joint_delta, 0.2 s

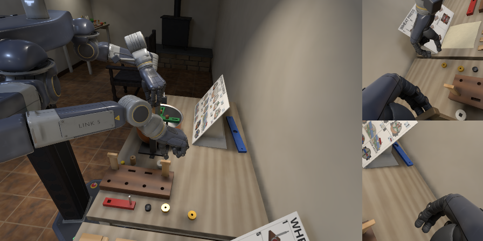R joints 76 97 -95 111 83 -47 19, 471 -269 242, 0 0 -100, 94 34 0, 25, tips 15 27 125, 24 67 126, 7 66 126, -9 41 66, -21 39 59. L joints 14 76 -62 111 62 -91 34, 392 -59 316, 0 0 -100, -63 77 0, 8, tips 15 -34 125, 24 -56 126, 6 -57 126, -10 -42 56, -22 -41 51. Torso joints 631. Base. Camera 441 -714 696, 9 81 -57, 100 -7 7

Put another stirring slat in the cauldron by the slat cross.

R500501501500501499500500t500499500i500501500m500501500r500500500l500500500 L521532513530497445593492t501489496i499507498m500505498r500500500l501501501 B500500500
